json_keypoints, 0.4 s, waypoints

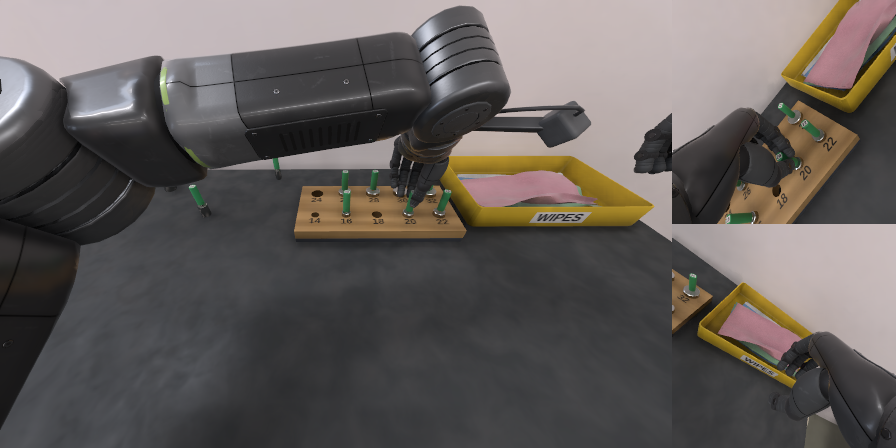R 521 -418 158, 0 0 -100, 100 -5 0, 31, tips 15 24 124, 21 70 125, 4 70 125, -13 71 122, -28 72 109. L 589 -141 73, 6 1 -100, -94 34 -5, 3, tips 14 -37 124, 21 -51 125, 4 -59 126, -13 -50 121, -27 -52 109. Base. Head 0 22. Camera 275 -3 304, 73 0 -68, 0 -100 0
{"right": {"points": [521.3, -418.2, 278.3, 495.8, -416.9, 158.3, 547.1, -419.4, 158.4], "thumb": [14.8, 23.6, 124.3], "index": [21.1, 69.8, 125.3], "middle": [4.0, 70.2, 125.1], "ring": [-12.9, 70.7, 121.9], "little": [-28.0, 72.1, 109.2]}, "left": {"points": [582.1, -142.1, 192.7, 578.3, -137.4, 72.3, 599.9, -145.3, 73.6], "thumb": [13.5, -37.3, 124.0], "index": [21.0, -51.3, 124.7], "middle": [3.7, -59.4, 125.9], "ring": [-12.6, -50.3, 121.3], "little": [-27.2, -52.1, 108.8]}, "base": [0.0, 0.0, 0.000], "head": [0.001, 0.380]}

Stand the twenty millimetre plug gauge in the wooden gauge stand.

{"right": {"points": [521.3, -418.4, 278.3, 495.9, -417.1, 158.2, 547.0, -419.6, 158.3], "thumb": [14.9, 23.4, 124.3], "index": [21.1, 69.9, 125.2], "middle": [4.1, 69.5, 125.0], "ring": [-12.9, 70.8, 121.9], "little": [-27.9, 72.3, 109.2]}, "left": {"points": [581.9, -142.2, 193.0, 575.0, -136.4, 72.4, 602.8, -146.5, 74.0], "thumb": [13.6, -34.5, 123.0], "index": [21.0, -55.4, 124.7], "middle": [3.5, -62.9, 125.1], "ring": [-12.6, -55.2, 121.2], "little": [-27.2, -57.0, 108.7]}, "base": [-0.1, 0.0, 0.000], "head": [0.000, 0.382]}
